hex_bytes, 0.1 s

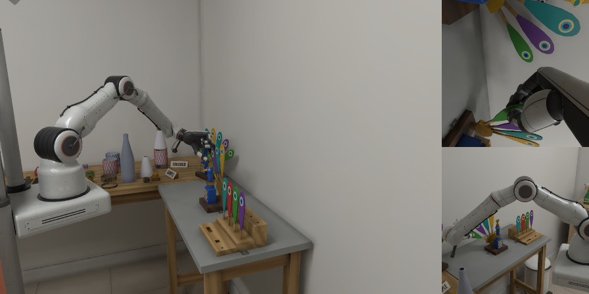R -56 404 1470, 38 46 -80, 91 -7 40, 0, tips 20 56 176, 33 74 178, 9 77 177, -14 61 79, -31 59 72. Base. Camera 578, 0 23 97, 100 0 0

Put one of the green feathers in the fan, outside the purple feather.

7F97FF81E7FB80B81BFFF800800800800800800800800800800800800800800800800800800
